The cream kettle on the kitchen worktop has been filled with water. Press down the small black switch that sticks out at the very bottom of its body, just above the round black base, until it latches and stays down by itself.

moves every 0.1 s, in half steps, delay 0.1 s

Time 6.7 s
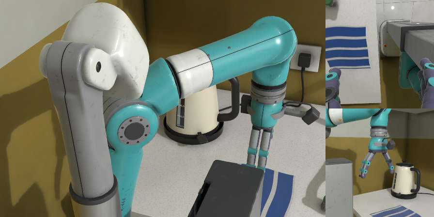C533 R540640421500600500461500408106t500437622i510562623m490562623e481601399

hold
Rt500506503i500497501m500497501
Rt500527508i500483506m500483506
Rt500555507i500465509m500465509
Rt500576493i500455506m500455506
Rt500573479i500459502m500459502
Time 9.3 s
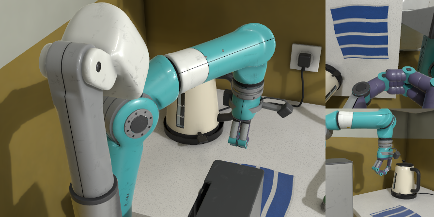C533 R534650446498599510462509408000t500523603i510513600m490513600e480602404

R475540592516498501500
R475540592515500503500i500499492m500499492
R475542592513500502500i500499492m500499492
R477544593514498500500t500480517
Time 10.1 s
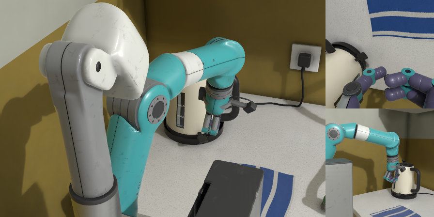C533 R524668485495596528463524410000t500501621i510512591m490512591e485606418

R483548566512498501500i500499500m500499500
R490538546509500501500i500499500m500499500
R495526528507500500500t500501500m500499500
R498516513i500499500m500499500
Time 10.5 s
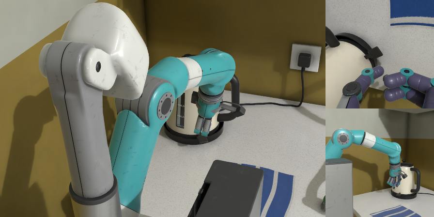C533 R520678499494593535464531412000t500499623i510511591m490511591e487611426

hold
Ri500499500m500499500
hold
hold
R499504504
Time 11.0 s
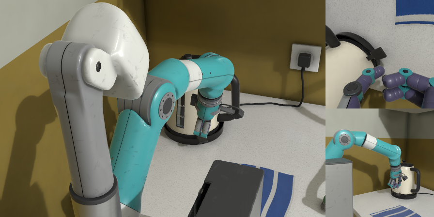C533 R520680501494593537464532412000t500500623i510510590m490510591e488611427

R498510510
R496522519
R495534528
R496540527
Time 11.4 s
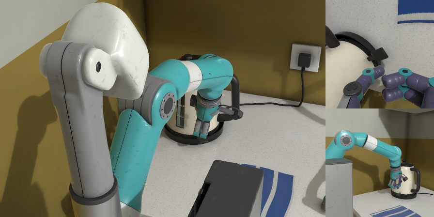C533 R519683503494593537464532412000t500500623i510510590m490509591e488613429

R499536516
R498530506
R499528502
R500526500
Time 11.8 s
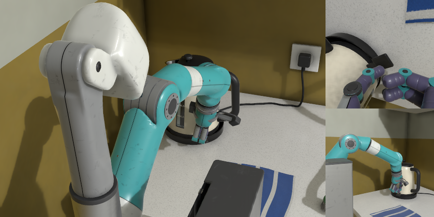C533 R519690507494593537464532412000t500500623i510510590m490509591e490616434

R501520498
R500514500
hold
hold
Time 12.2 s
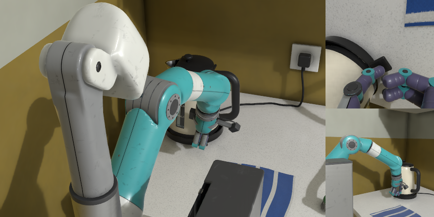C533 R519694507494593537464532413000t500500622i510510590m490509591e490617434

R501486498
R502466494
R504440481
R505420465
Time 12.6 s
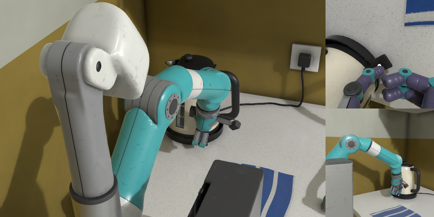C533 R519691507494593537464532412000t500500623i510510590m490509591e490616433

R509418448
R512422438
R513430429
R514438427
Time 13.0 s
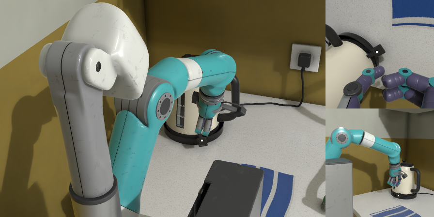C533 R521675497494593537464533413000t500500623i510510590m490509591e486609423

R511456442
R508474464
R504488483
hold
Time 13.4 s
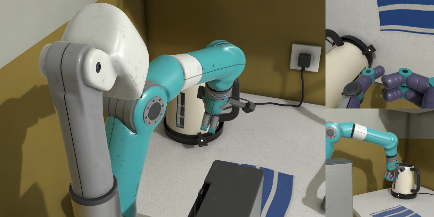C533 R523665485494593537464533413000t500500623i510510590m490509591e483605414

hold
hold
hold
hold
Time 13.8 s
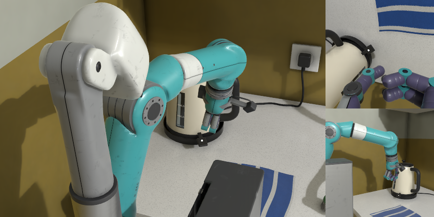C533 R523664484494593537464532412000t500500623i510510590m490509591e483604414

hold
hold
hold
hold
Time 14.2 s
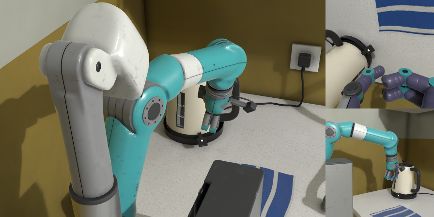C533 R523664484494593537464532412000t500500623i510510590m490509591e483605414

done
